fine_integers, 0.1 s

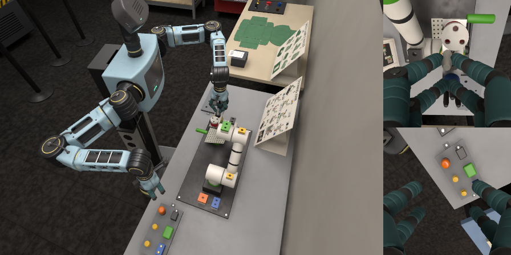R 220 -460 1075, 0 0 -100, 76 -64 0, 58, tips 18 -37 131, 19 37 131, -19 37 131, -19 -37 131. L 419 23 1057, 1 0 -100, -99 16 -1, 7, tips 19 11 131, 19 -12 131, -19 -4 130, -19 7 130. Base. Camera 486 -736 1896, -17 58 -80, 98 21 -6
21985,-46028,107494,-28461,-13242,-71,5800,1847,-3716,13068,1857,3704,13061,-1857,3733,13054,-1857,-3707,13062,41911,2256,105746,-20324,23825,-68,658,1877,1104,13079,1857,-1174,13091,-1857,-412,13039,-1857,712,13031,0,0,0

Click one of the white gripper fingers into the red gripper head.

21974,-46023,107463,-28474,-13247,-70,5805,1847,-3771,13067,1857,3709,13065,-1857,3815,13058,-1857,-3773,13063,41820,1766,103196,-20260,23779,-171,0,1877,361,12781,1857,132,12515,-1857,717,12455,-1857,-396,12494,1,-1,0
